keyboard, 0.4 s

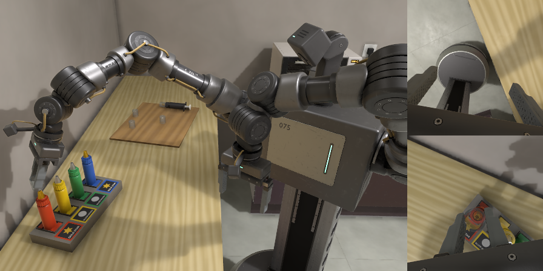R -444 535 690, -33 91 -24, -59 0 80, 29. L 104 529 622, 0 100 0, -79 0 62, 110. Base. Camera 742, 1 49 87, 100 -1 0

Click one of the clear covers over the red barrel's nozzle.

R> f23 w1 x29
